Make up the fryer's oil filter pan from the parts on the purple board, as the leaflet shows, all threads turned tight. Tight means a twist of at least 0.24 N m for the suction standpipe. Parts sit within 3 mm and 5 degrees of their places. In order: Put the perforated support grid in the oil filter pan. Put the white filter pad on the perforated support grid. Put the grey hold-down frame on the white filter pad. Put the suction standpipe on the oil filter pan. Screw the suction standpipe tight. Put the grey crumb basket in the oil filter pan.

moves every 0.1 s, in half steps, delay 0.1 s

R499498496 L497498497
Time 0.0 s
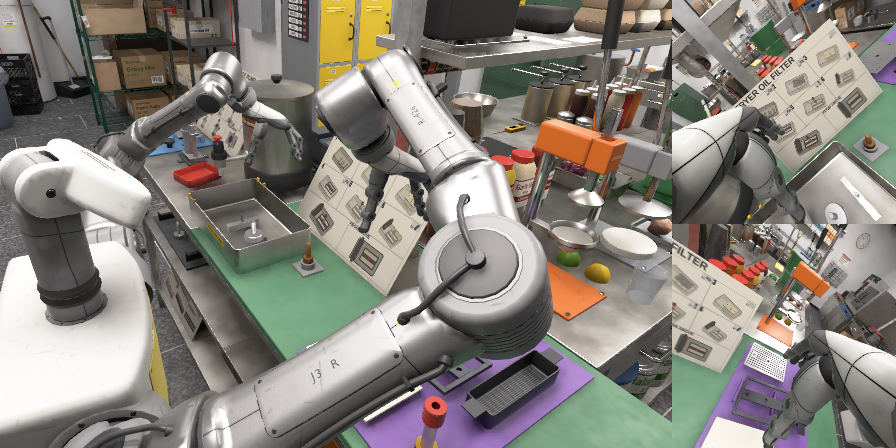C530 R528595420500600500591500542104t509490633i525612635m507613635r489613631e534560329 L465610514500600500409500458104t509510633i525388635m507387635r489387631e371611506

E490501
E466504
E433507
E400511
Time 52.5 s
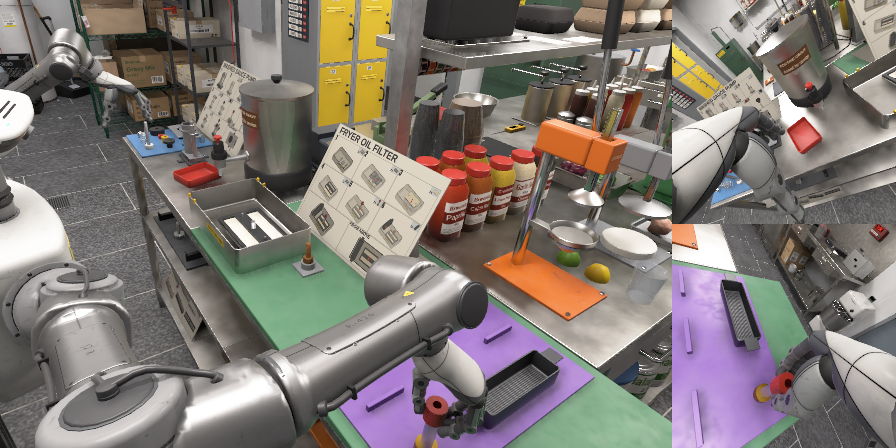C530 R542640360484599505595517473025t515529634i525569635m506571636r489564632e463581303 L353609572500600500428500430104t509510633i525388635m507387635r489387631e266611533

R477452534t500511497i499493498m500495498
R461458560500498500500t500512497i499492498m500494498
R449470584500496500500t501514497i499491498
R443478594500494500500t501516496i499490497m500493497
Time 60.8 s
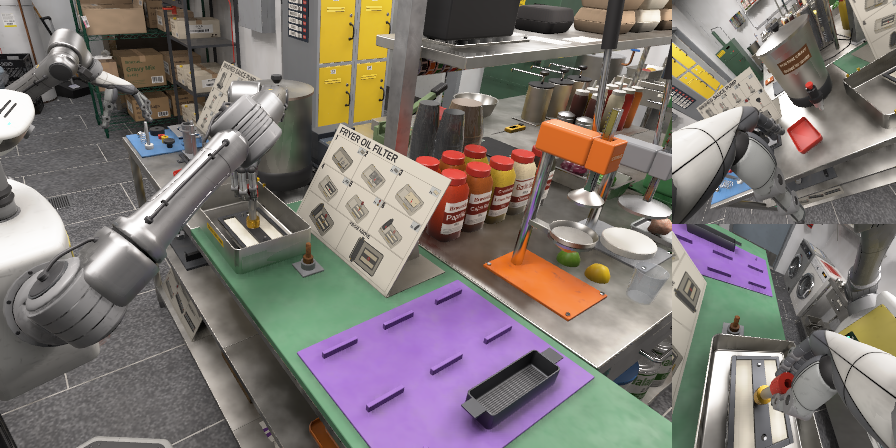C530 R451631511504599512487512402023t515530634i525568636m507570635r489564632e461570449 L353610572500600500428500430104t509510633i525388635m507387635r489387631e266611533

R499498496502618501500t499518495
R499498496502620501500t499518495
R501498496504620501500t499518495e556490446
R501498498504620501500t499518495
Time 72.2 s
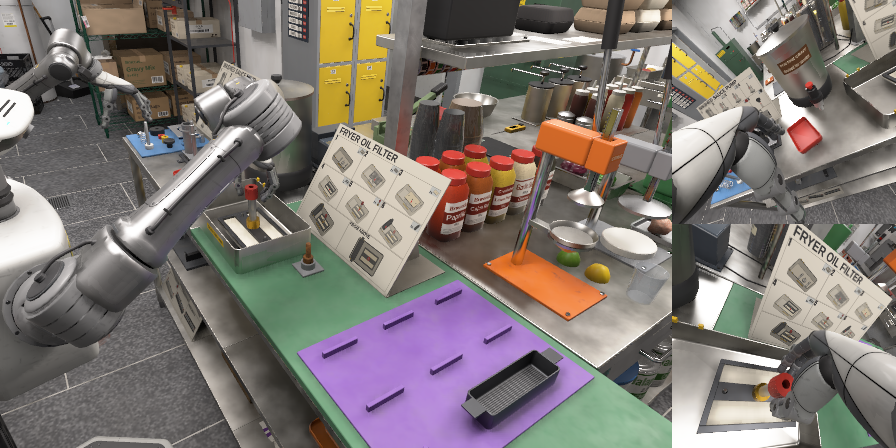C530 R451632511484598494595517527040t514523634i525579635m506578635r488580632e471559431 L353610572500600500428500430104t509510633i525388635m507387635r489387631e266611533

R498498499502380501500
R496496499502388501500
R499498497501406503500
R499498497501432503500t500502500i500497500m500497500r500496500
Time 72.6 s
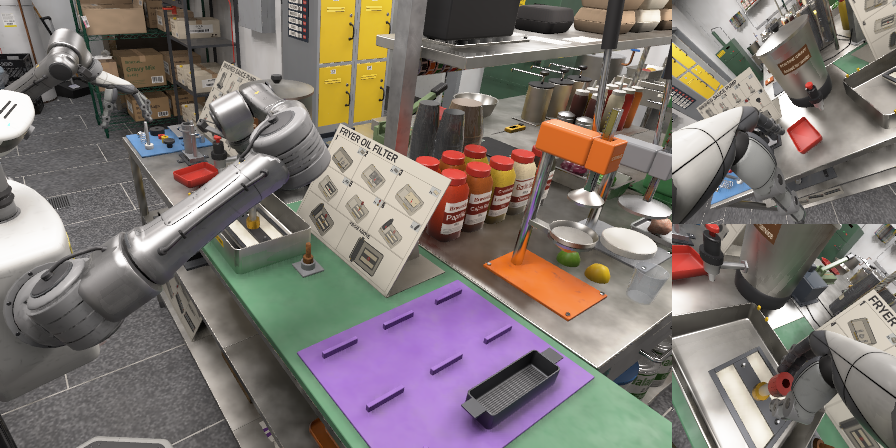C530 R451631511493598483544518588040t514523634i525579635m506578635r488580632e483566421 L353609572500600500428500430104t509510633i525388635m507387635r489387631e266611533

R499498497502466501500t501504500i500495500m500496500r500494500e515520493
Ri500495500m500496500
Rt501504500i500495500m500496500r500494500
Ri500495500m500496500r500494500
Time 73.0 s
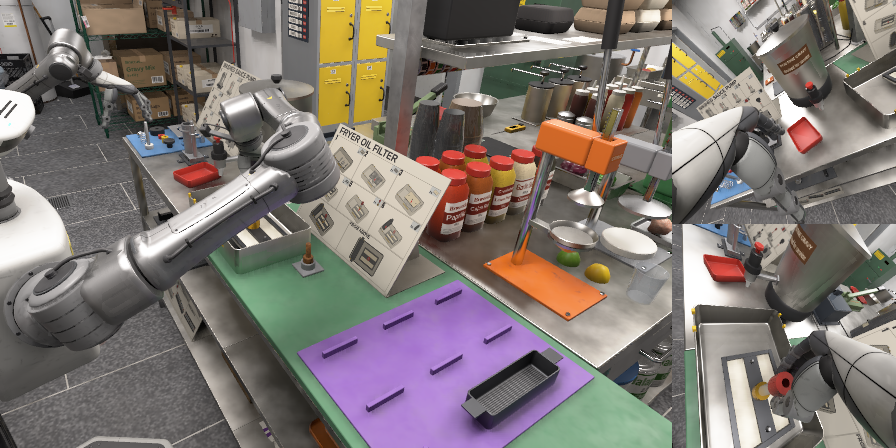C530 R451631511497598483523518596032t515526634i525574635m506575635r489574632e488571419 L353610572500600500428500430104t509510633i525388635m507387635r489387631e266611533

Rt500503500i500497500m500496500r500494500
Rt500503500i500500499m500496500r500494500
Rt501503500m500496500r500494500
Rt500499500m500495500r500494500
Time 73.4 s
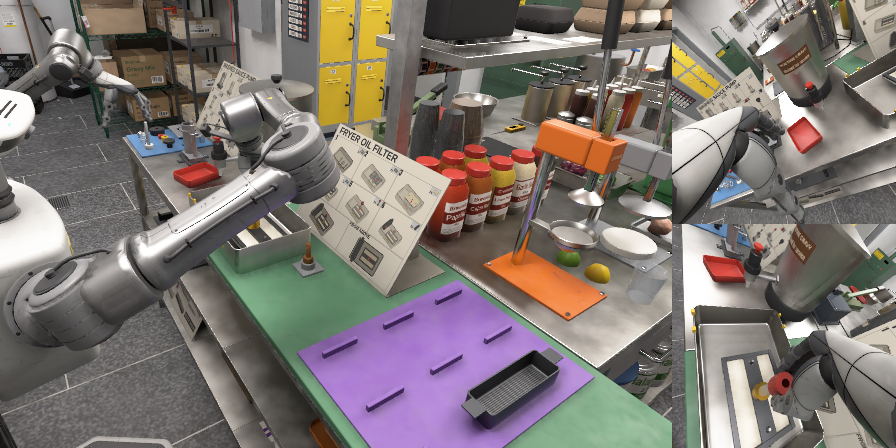C530 R451631511497598483523518596027t515529634i525573635m506570635r489566632e488571419 L353610572500600500428500430104t509510633i525388635m507387635r489387631e266611533

Rt500505499i499495499m500499499r500500499
Rt501511498i499492499m500498499
Rt501512497m500498498r500503500
R499498496500514500500t501513497i499493499m500497499
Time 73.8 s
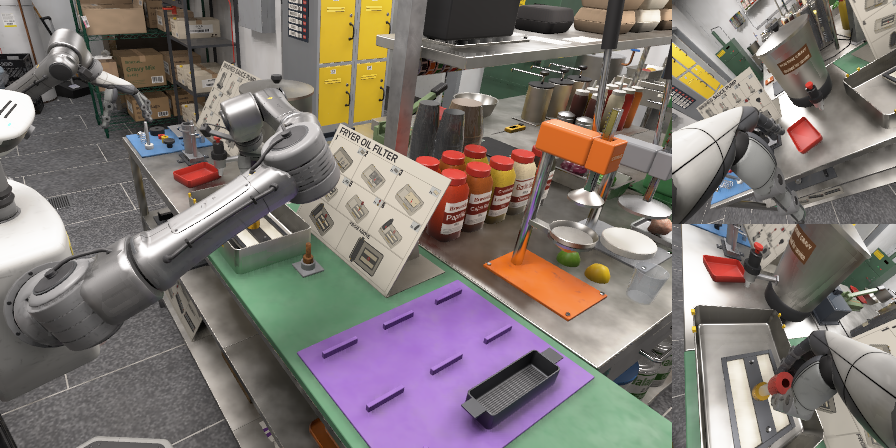C530 R451631511497598483523518596025t515530634i525572635m506569635r489565631e488571419 L353610572500600500428500430104t509510633i525388635m507387635r489387631e266611533

R501498496500542500500t501512497i499492498
R501500496500574500500t501513497i499491498m500495499r500499500
R501500496500600500500t501514497i499490498
R504500495500614500500t501516495i499489497m500495498e436452547
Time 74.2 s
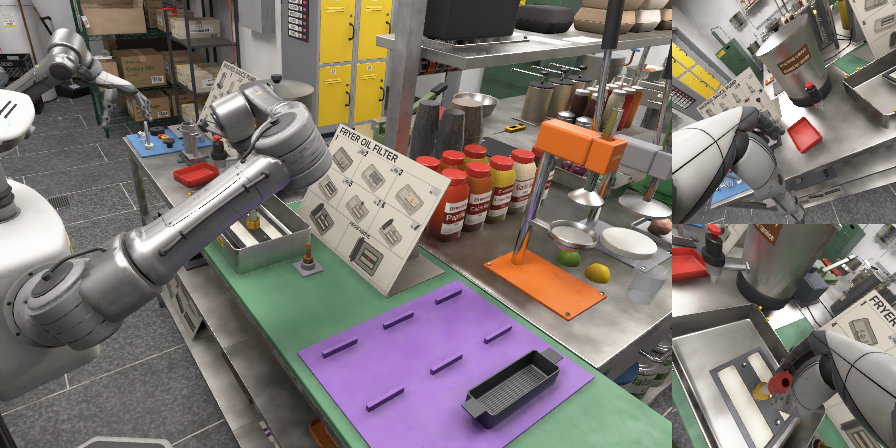C530 R451631511490598485557518580024t515530634i525571635m506569635r489565631e484566420 L353609572500600500428500430104t509510633i525388635m507387635r489387631e266611533

R502500494501618498500t501519495i499489497m500495498
R502498494499620497500t501520494i499489497m500495498
R502498494499620497500t501520494
R502500494499620497500t501520494
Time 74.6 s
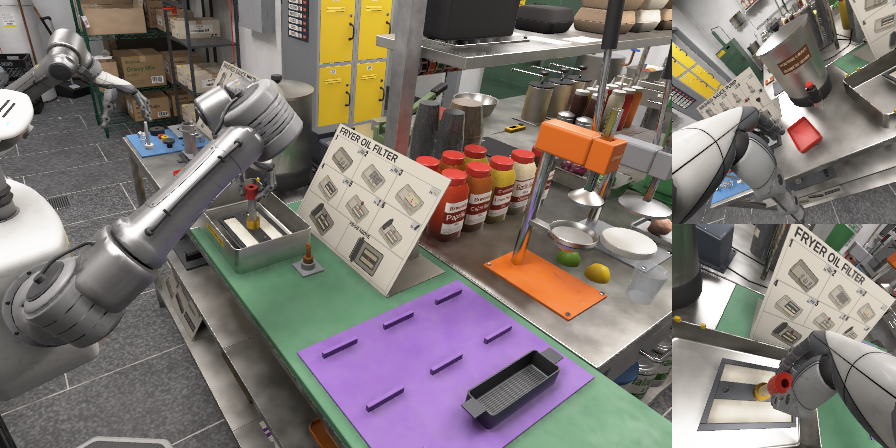C530 R451631511482598499598518508023t515530634i525570635m506568635r489565631e471558430 L353610572500600500428500430104t509510633i525388635m507387635r489387631e266611533

R500500494500620500500t501520494e454516556
R500500494500620500500t501520494
R500500494500620500500t501520494
R499500496500620500500t501520494
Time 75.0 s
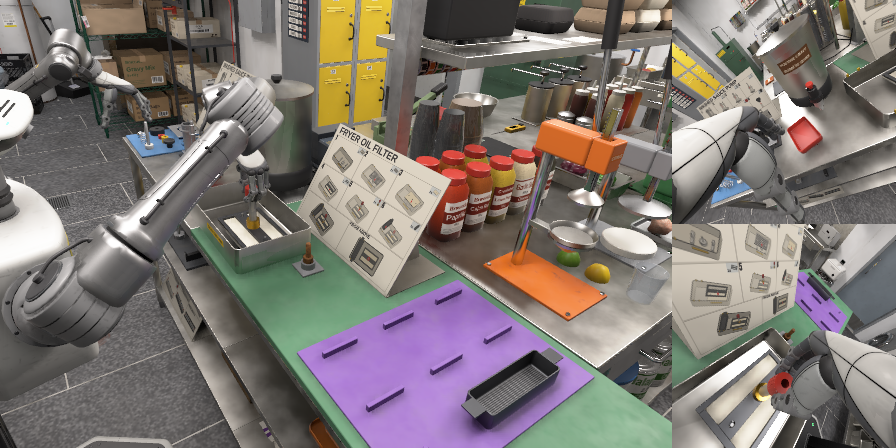C530 R450631511488598513568517429023t515530634i525570635m506568635r489565631e463561441 L353610572500600500428500430104t509510633i525388635m507387635r489387631e266611533

R501500496500620500500t501520494
R501500496500620500500t501520494e507534515
R501500496501620503500t501520494
R501500496502620501500t501520494m500496499
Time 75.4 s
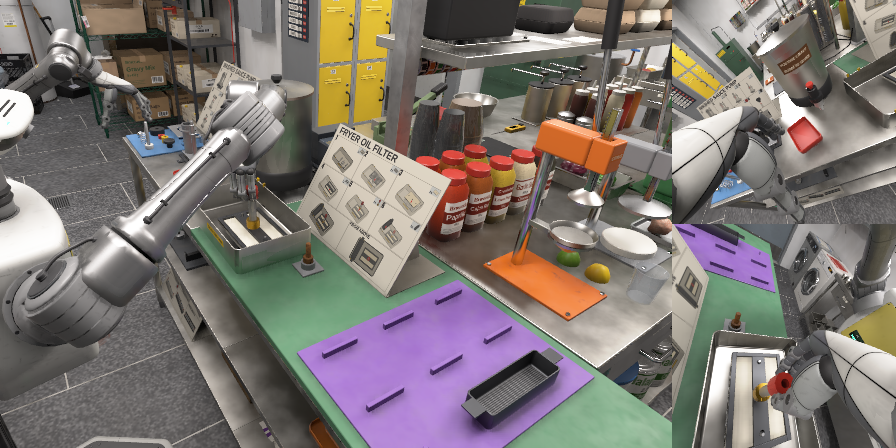C530 R450632511503599517489517402023t515530634i525570635m506568635r489565631e462568446 L353610572500600500428500430104t509510633i525388635m507387635r489387631e266611533

R501500496502622501500t501520494
R501500496502622501500t501520494e541500464
R501500496503620503500t501520494
R503498497503620503500t501520494
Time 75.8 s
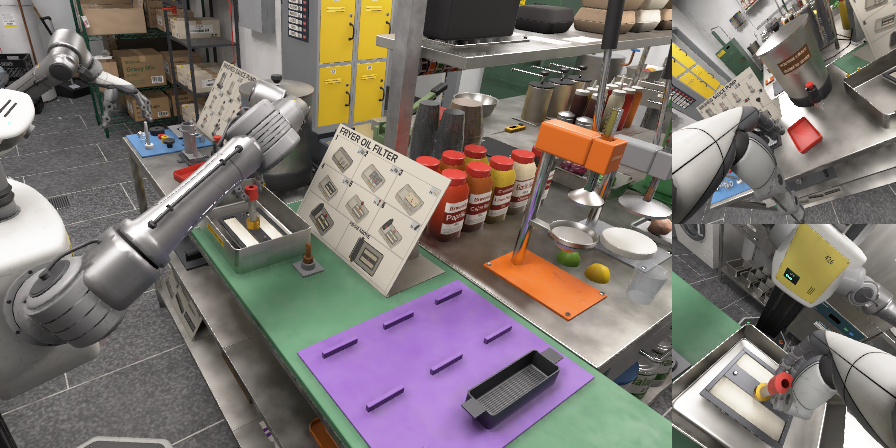C530 R450632512516598509417518447023t515530634i525570635m506568635r489565631e469570441 L353610572500600500428500430104t509510633i525388635m507387635r489387631e266611533

R503498497504620501500t501520494
R503500497502620501500t501520494e523456436
R501498496504620501500t501520494
R502498494504612501500t501520494
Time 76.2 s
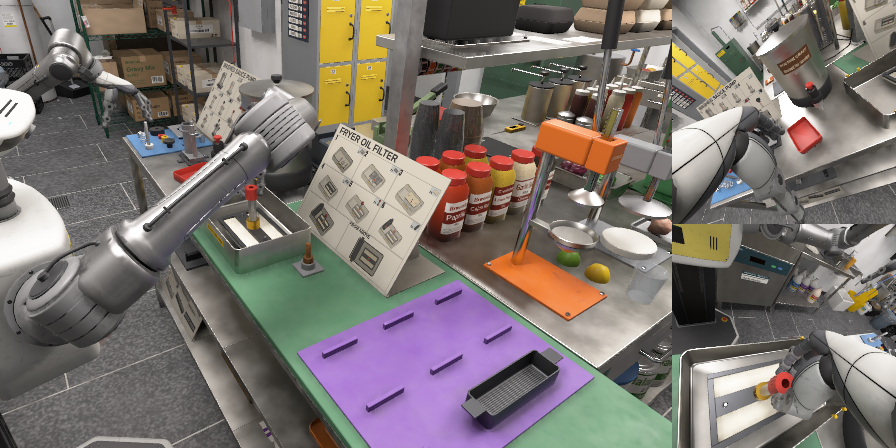C530 R450632512518598493407519530023t515530634i525570635m506568635r489565631e476563429 L353610572500600500428500430104t509510633i525388635m507387635r489387631e266611533

R502498494504596501500t501520494
R502498494502568501500t500511497i499493498m500497499
R500498494502534501500t500501500i500499500m500499500
R498498495503510499500t500499500i500499500m500500499r500501500
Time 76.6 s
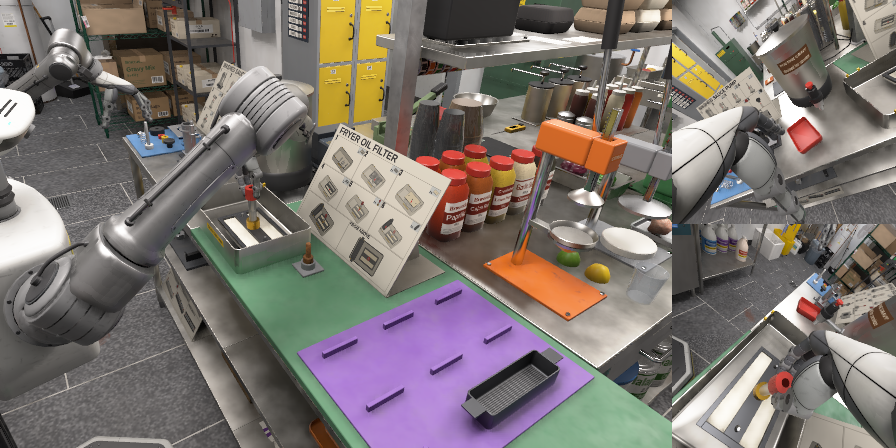C530 R451632512511598485441518579023t515531634i525571636m506569635r489565631e473551420 L353610572500600500428500430104t509510633i525388635m507387635r489387631e266611533

R498500495501502498500t500499500i500500499
Rt500499500i500501500m500501500r500502500
Rt500499500m500501500r500502500
R499498496t499495499i500504500m500505500r500505500
Rt499493500i499506500m500510500r500510500
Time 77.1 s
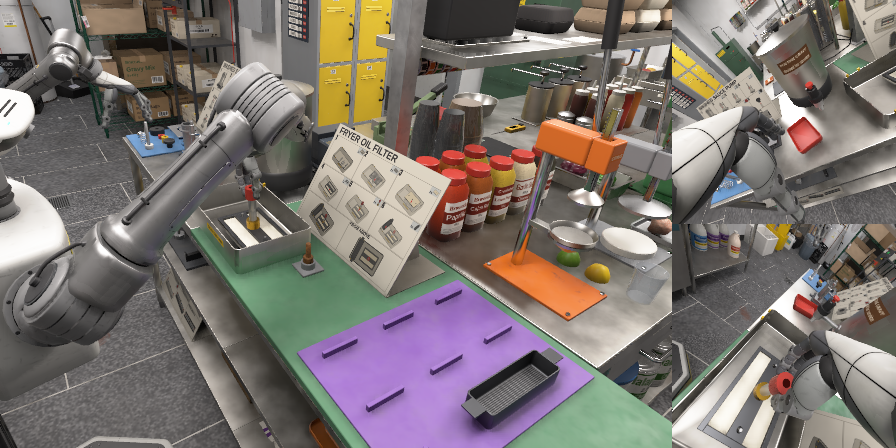C530 R450632512511598485443518580028t515528634i526573636m506571635r488567631e472550419 L353610572500600500428500430104t509510633i525388635m507387635r489387631e266611533

Rt499495500m501510500r500511500
Rm501505500r500509500
R501498498500498500500m501500500r500504500
R499498497500474500500m500498500
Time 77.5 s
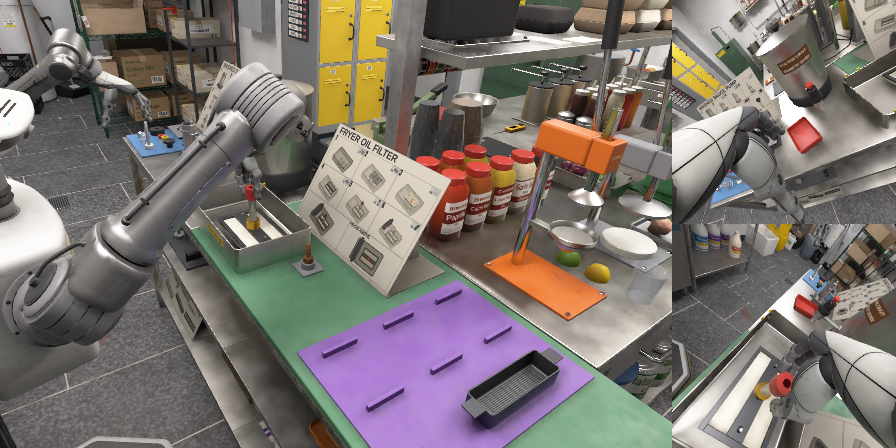C530 R450632511511598485443518580041t514522634i525579636m507581635r488578631e472550419 L353610572500600500428500430104t509510633i525388635m507387635r489387631e266611533

R498498495500444500500
R500500494499416502500
R500500494499394502500
R500500494500382500500e495560566
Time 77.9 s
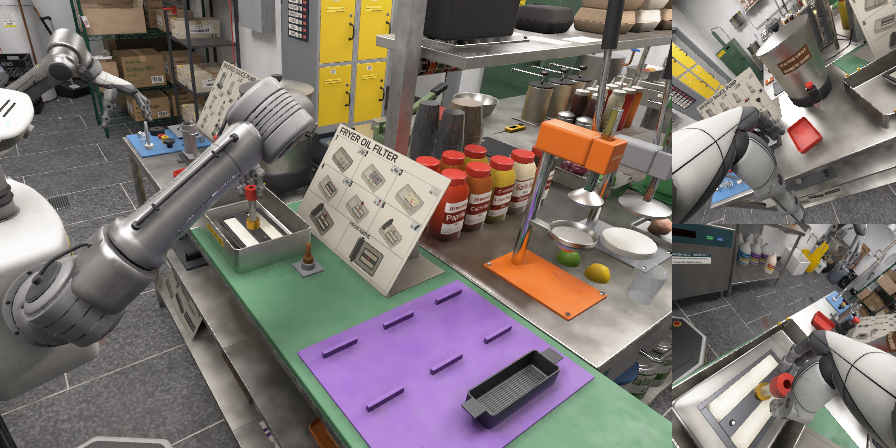C530 R450631511515598490417518553041t514522634i525579636m507579635r488579631e477557423 L353610572500600500428500430104t509510633i525388635m507387635r489387631e266611533

R498500493498380499500
R496498492498380499500
R501498492498380499500
R503500492498382499500
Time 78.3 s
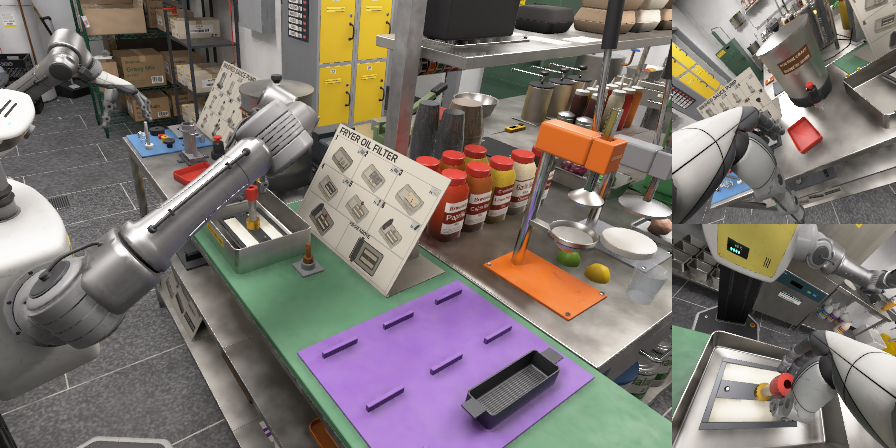C530 R450632511517598506406518471041t514522634i525579636m507579635r488579631e474568435 L353610572500600500428500430104t509510633i525388635m507387635r489387631e266611533

R503500492496380499500e447510553
R502498494497380497500
R503496497499380497500
R505498498499380497500
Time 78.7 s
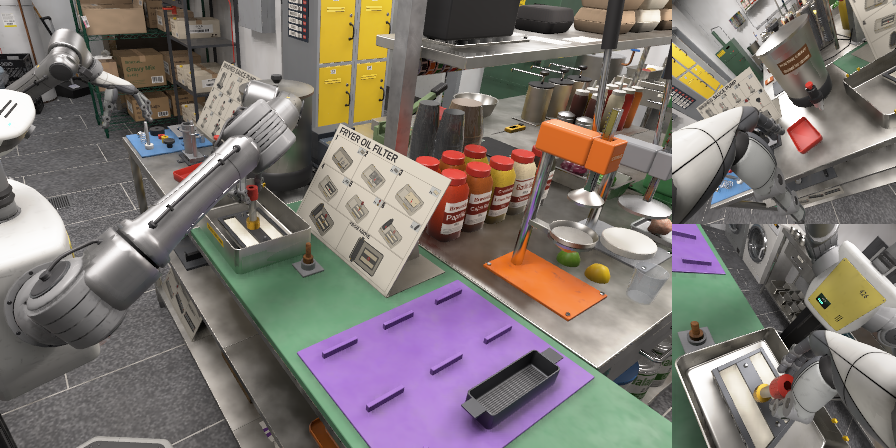C530 R450632511506598517463518409041t514522634i525579636m507579635r488579631e466570444 L353610572500600500428500430104t509510633i525388635m507387635r489387631e266611533

R506498496499382497500
R505498498499382497500e485466488
R504496499501380498500
R503496499501380498500
